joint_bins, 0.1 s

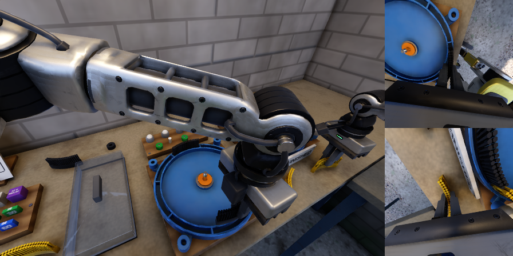R joints 106 85 -120 91 -89 75 -87, 375 -509 37, 0 0 -100, 100 5 0, 8. L joints 106 -13 -96 98 -76 78 33, 253 -137 129, 0 0 -100, -97 -25 0, 8. Torso joints 412. Base. Camera 124 -17 447, 76 -16 -63, -20 -98 0

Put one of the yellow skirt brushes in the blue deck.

128 128 128 128 128 128 128 1 123 127 121 129 122 123 130 0 128 128 128 128
